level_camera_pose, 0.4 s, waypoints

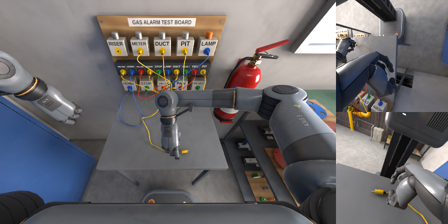R 43 477 192, 27 96 -5, -19 1 -98, 7, tips 18 30 108, 25 63 109, 6 44 75, -13 40 67. L -372 326 280, -30 73 62, -63 -64 44, 7, tips 17 -30 107, 25 -62 109, 6 -44 75, -13 -40 67. Base. Head 0 50. Camera 1281, 0 76 65, 100 0 0
R511619298527596495481501402007t500500500i500500500m500500500r500500500 L407582320470573562437436544007t500500500i500500500m500500500r500500500 B500500500 E500500

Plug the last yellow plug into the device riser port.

R513631298527596495478501402007r500500499 Lm500501500
